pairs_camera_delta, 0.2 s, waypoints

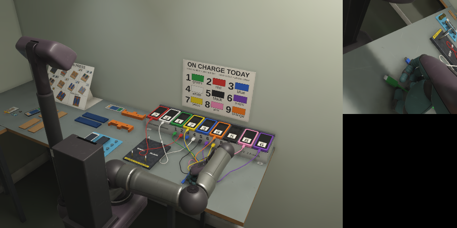R 123 338 1401, 0 87 50, -98 -9 15, 6, tips 17 32 106, 18 62 108, 6 43 74, -10 40 66, -21 39 59. Base. Camera 1802, 0 -87 -49

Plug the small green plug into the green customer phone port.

position x=+0 y=+1 z=+0 grip=-6 thumb thumb_x=+0 thumb_y=+5 thumb_z=+0 index index_x=+0 index_y=-5 index_z=+0 middle middle_x=+0 middle_y=+0 middle_z=+0 ring ring_x=+0 ring_y=+0 ring_z=+0 little little_x=+0 little_y=+0 little_z=+0 | base forward=+0 left=+0 turn_left=+0.0
